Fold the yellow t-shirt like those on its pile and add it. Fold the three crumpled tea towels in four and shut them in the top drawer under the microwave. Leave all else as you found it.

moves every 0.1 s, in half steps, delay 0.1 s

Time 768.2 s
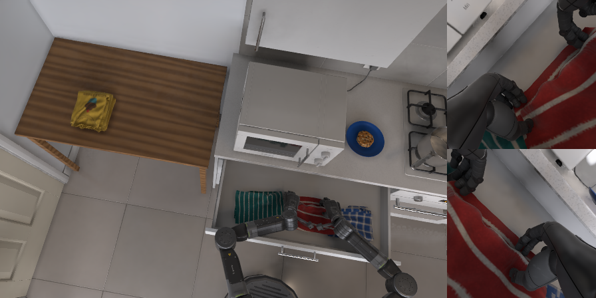C571 R644915313502599511492490599029t515524624i524569625m506568625r490540566l479539559e697857225 L602915319502599511464511407028t515475625i521432625m504432625r487431621l473428610e515868268

R499498494500500500500t500504500i500496500m500495500e500494500 L500498493t500495500i500505500m500505500r500504500l500505500
R498498493497500500500t500504500i500496500m500495500 L500498493497500500500t500495500i500505500m500505500r500504500l500505500
Rt500504500i500496500m500495500 L500498493t500495500i500505500m500505500r500504500l500505500
R498498493497500500500t500504500i500496500m500495500 Lt500495500i500505500m500506500r500504500l500506500
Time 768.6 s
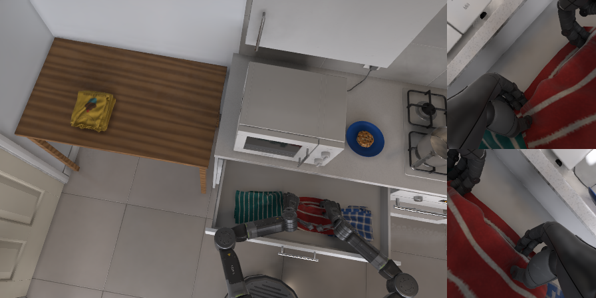C571 R644915312502599511492490599019t515529624i524564625m506561625r490540566l479539559e698856224 L601915318501599511464510407016t515469625i521439626m504438626r487436621l473434610e515868268

R498498493t499504500i500496500m500495500 L500498493497500500500t500495500i500506500m500506500r500504500l500506500
Rt499504500i500495500m500495500 Lt500495500i500506500m500506500r500504500l500506500
R499498494497500500500t500504500i500495500m500495500 L500498493t499494500i500506500m500506500r500504500l500506500
R499500494t500504500i500495500m500495500 L500500493497500500500t499494499i500506499m500507499r500504500l500506500
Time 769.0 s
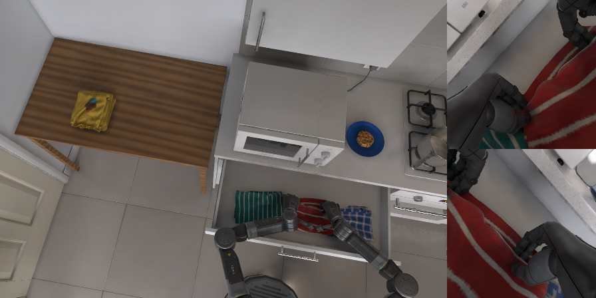C571 R644915311501600509492491599009t515533624i524559625m506555625r490540566l479539559e698856224 L601915317501600509464509407004t516464625i521445626m504444626r487441621l473441610e515868268

R498498493t500505500i499494500m500495500 L500500493t500492499i500508498m500507499r500504500l500506500
R498500493497500500500t500507500i499493500m500494500 L499502494t500489497i499507498m501504498r500506500l500507499
R499500494t500503499i499492499m500494499 L499502494t502474490i498514494m501507495r500508500
Ri499491498 L499502494497500500500t504461481i497522490m501511493
